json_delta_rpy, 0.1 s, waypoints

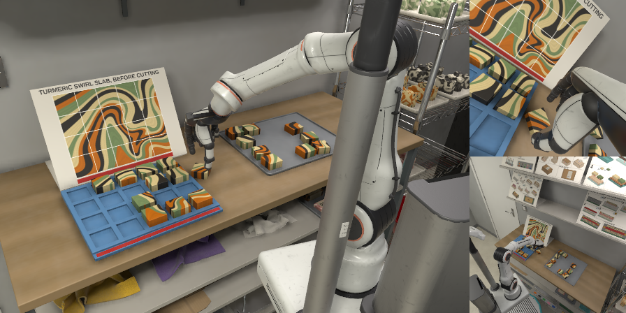R 537 246 71, -1 0 -100, 97 24 -1, 52, tips 21 16 176, 21 117 178, 9 62 105, -14 57 94, -30 55 85. Base. Camera -507 507 724, 80 -29 -52, -32 -95 4

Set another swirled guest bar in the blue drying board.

{"arm": {"position": {"x": 1.1, "y": -3.1, "z": -10.8}, "rotation": {"roll": 0.4, "pitch": -0.3, "yaw": 1.6}, "thumb": {"thumb_x": 0.0, "thumb_y": 0.4, "thumb_z": 0.0}, "index": {"index_x": 0.0, "index_y": 0.2, "index_z": 0.0}, "middle": {"middle_x": 0.0, "middle_y": 0.0, "middle_z": 0.1}, "ring": {"ring_x": -0.1, "ring_y": 0.0, "ring_z": 0.1}, "little": {"little_x": 0.5, "little_y": 0.1, "little_z": 0.0}}, "base": {"forward": 0.1, "left": 0.8, "turn_left": 0.0}}
